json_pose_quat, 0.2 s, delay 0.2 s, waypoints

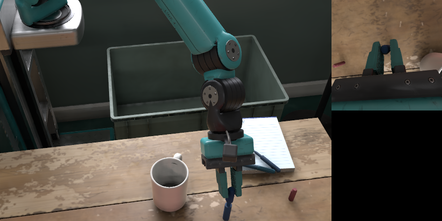R 593 -608 102, -1 -63 -77, -100 2 0, 15. Camera 413 -1017 743, 9 71 -70, 99 -14 -1
{"arm": {"position": [0.593, -0.608, 0.102], "rotation": [0.239, 0.661, -0.671, 0.237], "gripper": 0.015}}

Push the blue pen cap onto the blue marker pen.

{"arm": {"position": [0.594, -0.607, 0.091], "rotation": [0.242, 0.662, -0.670, 0.235], "gripper": 0.000}}
